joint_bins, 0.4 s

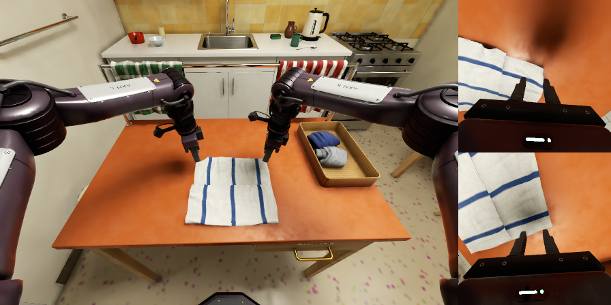R joints 103 24 -113 70 -72 22 63, 597 -141 919, 1 12 -99, 97 -26 -2, 34. L joints 103 21 -114 68 -71 22 64, 599 124 917, 1 -12 -99, 97 25 -2, 35. Torso joints 698. Base. Head 0 46. Camera 138 1 1410, 69 0 -72, 0 -100 0

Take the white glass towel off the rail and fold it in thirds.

124 84 103 82 129 142 79 85 122 74 98 71 129 151 79 81 128 128 128 128 128 128
